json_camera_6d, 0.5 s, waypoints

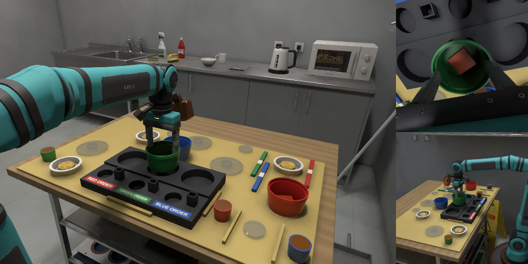R -115 47 864, -3 91 41, -89 -20 40, 85. Camera 527, 2 -91 -41
{"arm": {"position": [-0.115, 0.047, 0.864], "rotation": [-0.451, 0.355, -0.819, -0.892, -0.205, 0.402], "gripper": 0.085}}

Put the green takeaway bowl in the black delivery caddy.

{"arm": {"position": [-0.116, 0.075, 0.876], "rotation": [-0.451, 0.355, -0.819, -0.892, -0.204, 0.403], "gripper": 0.087}}
